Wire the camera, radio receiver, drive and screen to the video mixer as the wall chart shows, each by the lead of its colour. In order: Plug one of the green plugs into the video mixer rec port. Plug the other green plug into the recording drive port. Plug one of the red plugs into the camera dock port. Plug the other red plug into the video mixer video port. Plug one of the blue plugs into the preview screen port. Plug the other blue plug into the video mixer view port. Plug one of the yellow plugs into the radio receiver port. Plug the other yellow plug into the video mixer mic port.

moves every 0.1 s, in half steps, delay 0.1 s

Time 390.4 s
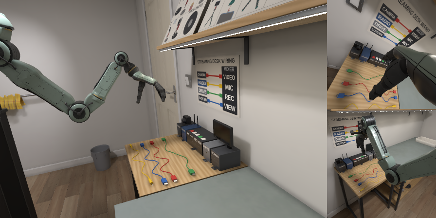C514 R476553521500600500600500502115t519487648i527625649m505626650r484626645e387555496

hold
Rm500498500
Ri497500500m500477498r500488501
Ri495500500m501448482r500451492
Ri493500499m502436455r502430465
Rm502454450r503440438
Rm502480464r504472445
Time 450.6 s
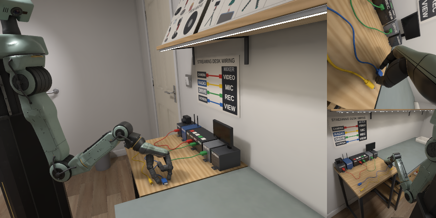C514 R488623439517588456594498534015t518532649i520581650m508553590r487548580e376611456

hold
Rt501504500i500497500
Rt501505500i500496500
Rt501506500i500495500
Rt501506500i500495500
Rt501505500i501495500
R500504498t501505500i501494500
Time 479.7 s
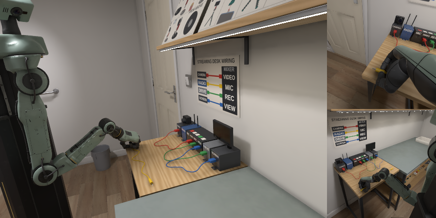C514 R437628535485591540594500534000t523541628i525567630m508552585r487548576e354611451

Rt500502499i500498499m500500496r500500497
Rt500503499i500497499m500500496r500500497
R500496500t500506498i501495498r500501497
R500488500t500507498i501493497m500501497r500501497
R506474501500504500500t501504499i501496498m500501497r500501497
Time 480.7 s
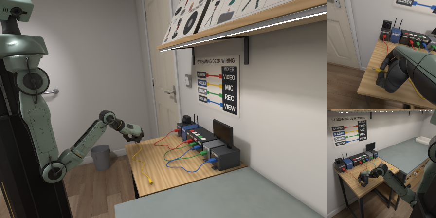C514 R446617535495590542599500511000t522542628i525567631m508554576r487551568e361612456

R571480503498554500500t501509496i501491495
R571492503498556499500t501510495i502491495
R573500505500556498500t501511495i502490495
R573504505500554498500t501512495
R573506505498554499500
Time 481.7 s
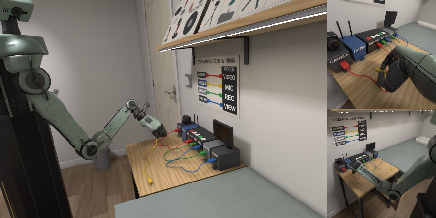C514 R491615536535591523555500416000t522543629i525566631m508554576r487552568e395600490

R564506507500544500500
R558508508500534500500
R549510508500522500500
R540512511500512500500
R531510509500506500500
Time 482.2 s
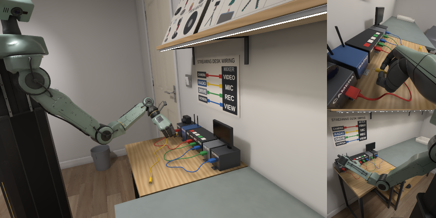C514 R505618538540591512529500404000t522543629i525567631m508554576r487552568e408590501

R522508507500504498500
R512504505
R502502501500500500500t502508496i502491495r500500499
Rt501505498i501494497
Ri501495497
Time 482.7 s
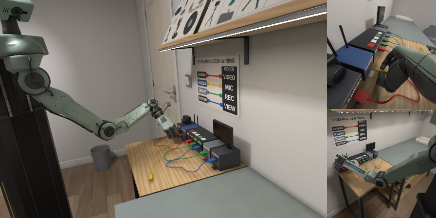C514 R509620539541591511527500404000t522542629i525566631m508554576r487552567e412586504

hold
hold
R507496502500500502500
R511492503499502504500
R511494503
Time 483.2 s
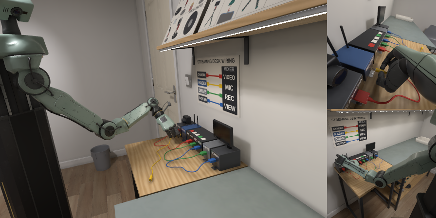C514 R510619540540591511527500404000t522542629i525567631m508554576r487552567e413585504

R507498502
R507498502
R507498502
R507500502
R507500502
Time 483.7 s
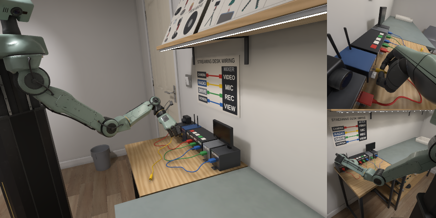C514 R512619540539592510526500403000t522542629i525567631m508554576r487552567e416582506

R505500503i501494497
Rt502507497i501493497
R502500501t502508496i501492496
Rt502509495i501491495
Rt503512494i502489494r500500501
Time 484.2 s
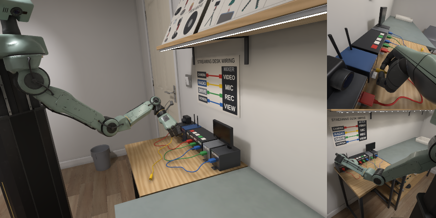C514 R513618540539591510526500403000t522542628i525567631m508554576r487552567e416582506

Rt503516492i503485491
hold
R504500501i502484491
R507500502
R507498504500502500500
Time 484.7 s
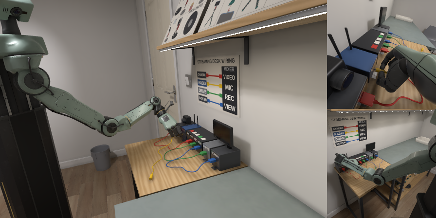C514 R513619540539592510526500403000t522543629i527567631m508554576r487552568e416582506

R507498504
hold
R507498504t504516491i501484490
R510498506
R510498506
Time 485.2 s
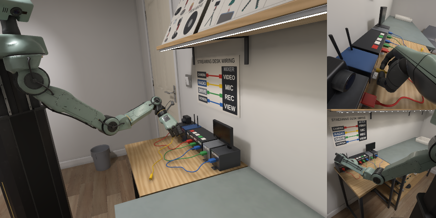C514 R514619541539592510525500403000t521543629i525566631m508554576r487552568e417580507

R511498501
R511498501
R511498503
R513500503
R513500503
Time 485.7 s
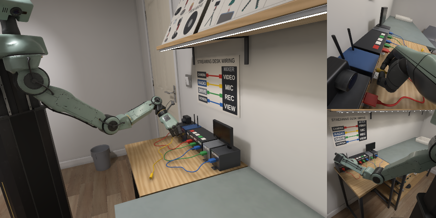C514 R515619541539592510525500403000t521543628i525567631m508554576r487552568e418579507

R516498504
hold
R511498503
hold
hold
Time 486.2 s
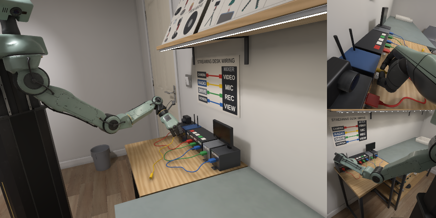C514 R515619542539592510525500403000t520543628i525567631m508554576r487552568e419578508

R508498500t505512494i503488493
R504498499t502504498i501496498
Rt499500500i499500500
R504498501t499499500i498501500
Ri499501500
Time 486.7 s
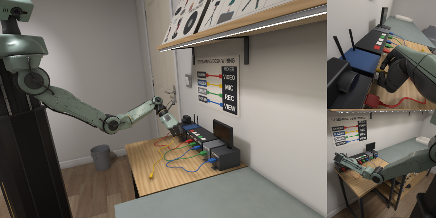C514 R516618541539591510525500403000t520542628i525567632m508554576r487552568e418579507

R500500500t501499500i500501500
R496500499t501497500i500503500
R491500496t501494500i499508499m500499504r500499503
R489500497t501495500i499507499m500499507r500499506
R489500497t501498500i499504499m500500507r500499506
Rt501501500m500500507r500499506
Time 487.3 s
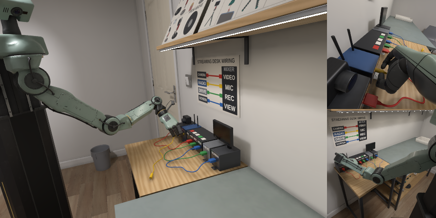C514 R514618541539591510525500403009t521536628i524575631m508553581r487551572e417581506

Rt501502500i500499500m499500506r500498505
R500500500m499499505r500498505
Rm500500503
R500498498t500497500i500502500m500500502
R495490497t500495500i500504500
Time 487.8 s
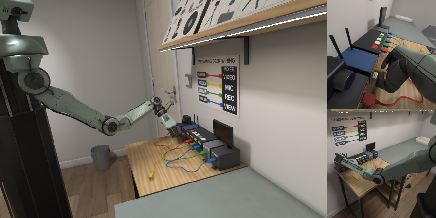C514 R513619541539592510525500403007t522538628i524575631m508552588r487548579e417581506

R488480495
R473470490499494502500
R456470482498484507500
R452480464494476510500
R454490447491470513500
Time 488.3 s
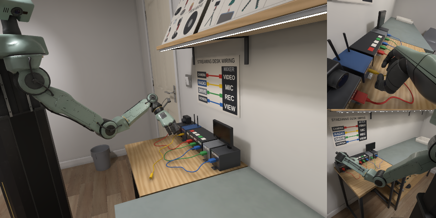C514 R506612538535593512533500406014t522533628i524579631m508552590r487548579e410588501

R459498426487462514500
R466502403482458513500
R473504389482456513500
R474504387482456513500
R475504389480456511500
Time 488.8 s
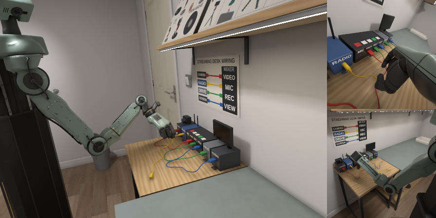C514 R495612513519598509567494426014t522533628i524579631m508552590r487548579e398602481

R475504389480456511500
R475504389481456513500
R475504389481456513500
R473504389480456511500
R473504389480456511500
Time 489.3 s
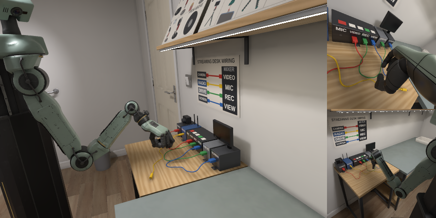C514 R488613485507600498591493458014t522533628i524579631m508552590r487548579e389608468

R474504393480456511500
R475506399480456511500
R478510417479456507500
R483512438480456501500
R486516458479454497500
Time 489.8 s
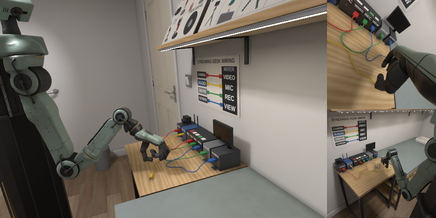C514 R480614456502598482600498502014t522533628i524579631m508552590r487548579e381610458

R489518472478452495500
R490520478478454495500
R491520480480458495500
R492516485484468496500
R495510489491478496500
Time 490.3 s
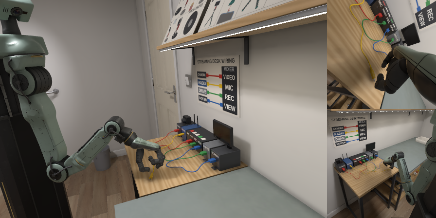C514 R478620446519592466588499548014t522533628i524579631m508552590r487548579e370611456

R499504494496488499500
hold
hold
R497508503497506497500
R494518508494514491500
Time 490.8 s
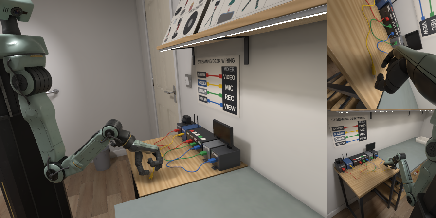C514 R478621445523590464584500554014t522533628i524579631m508552590r487548579e368612456

R492524510491518490500
R494528510491516490500
R498524507494512491500
R499516502497506495500
R500508500
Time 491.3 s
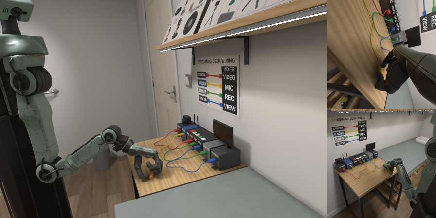C514 R476627447524586455591496542014t522533628i524579631m508552590r487548579e358612457

Ri499501500
R500504500500500500500
hold
Rt501501501i500499500
Rt501504501i501495500
hold
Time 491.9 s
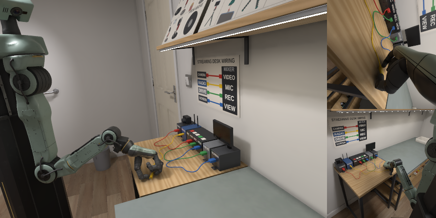C514 R476627447525586455591495541012t522534628i523578630m508552590r487548579e357612457

Rt501504500i501495500
Ri500495500
hold
Rt500502500i500495500
Rt500502500i500495500
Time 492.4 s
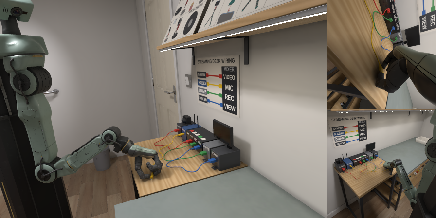C514 R476627447525586455591495541005t522538628i524572630m508552590r487548579e358612457

Rt500503500
Rt500500501i500501500
Rt501502499i501497499m500500499r500500499
Rt501506497i501494497m500500496r500500496
Rt502509495i502490495
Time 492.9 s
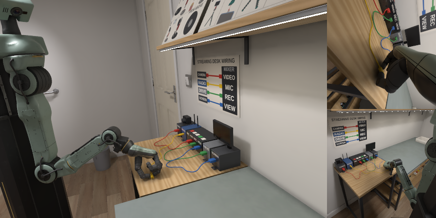C514 R476627447525586455591495541002t522540628i525569630m508552589r487548579e358612457

Ri501492496m500500496r500500496
Rt501510496i501491496m500500496r500500497
Rm500500496r500500497
Rm500500496r500501497
Ri502490496m500500496r500501497
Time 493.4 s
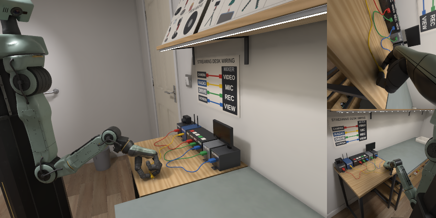C514 R476627447525586455591495541000t522541628i525568629m508553582r487549572e357612457

R500500502498490500500
R501496504498478500500m500500497r500501497
R500494510500466502500
R499492515500456502500i501492496m500501497r500501498
R499494515500450500500t502511495i501491495r500501498
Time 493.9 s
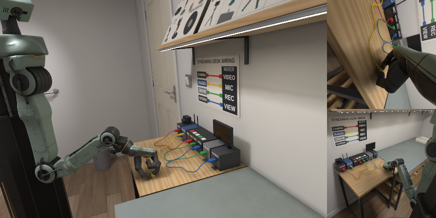C514 R477626449533586460581496559000t522541628i525567630m508553577r487550569e358612457

R502496516502448500500
R502498516502450500500t502512495i502489495
R502500516500450500500
R502500516500448502500
R504500516502448501500
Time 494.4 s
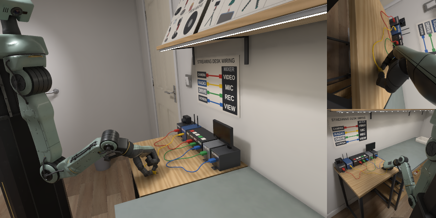C514 R478625455549585482539496592000t522541629i525567631m508554576r487551567e366612456

R504500516502450501500
R504500516500450502500
R503502514500450502500
R503506514500454502500
R503508512500464502500
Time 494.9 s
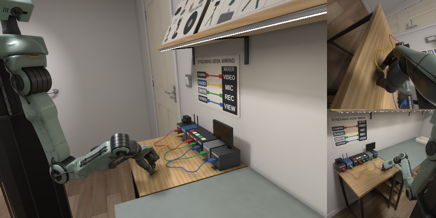C514 R479626460552585507493496600000t522541629i524567631m508554576r487551567e381610451

R502506508500474502500
R501504504500486502500t502511495i502491495r500501500
Rt502512494i502490494
hold
hold
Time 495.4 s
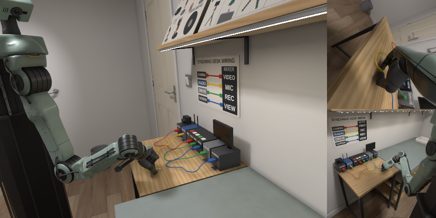C514 R479627461550586514481495598000t522541629i525567631m508554576r487552567e385609449

Rt502509496i502492496
Rt501503499i501497499
Rt500499500i500501500
hold
Rt500499500i499502500
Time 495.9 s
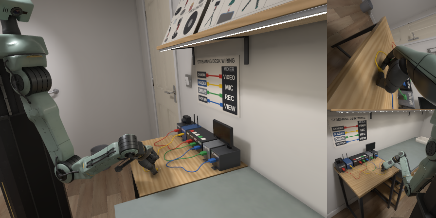C514 R479627462550586514481495598002t522540629i525567630m508554576r487552567e385609449

Rt500498500
Rt500496500i499504500
Rt501492501i499510500m500499504r500498504
Rt501491500i499512500m500499507r500497507
Rt501493501i499510500m500500507r500497508
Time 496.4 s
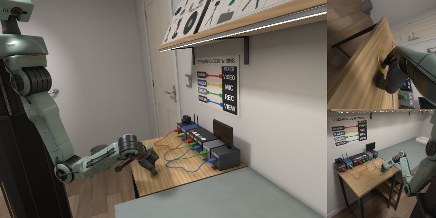C514 R479627462550586514481495598012t522534628i524577630m508553579r487550571e385609449

R500500500500502500500t501495500i499502500m500500507r500499507
R500494500499512502500t501498500i500498500m500500507r500499505
R500486500499524506500t501499500r500500504
R500476500500536510500t500503500m500500503
R500472500499548515500t500505499
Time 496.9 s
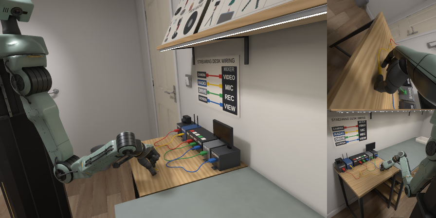C514 R479625461548588507494495600017t523530628i523578630m508552588r487548579e384609450

R502476501502554516500m500500501
R502482501504554516500t500503500
R502486500505552513500
R502488500507552511500
R500492500511552510500
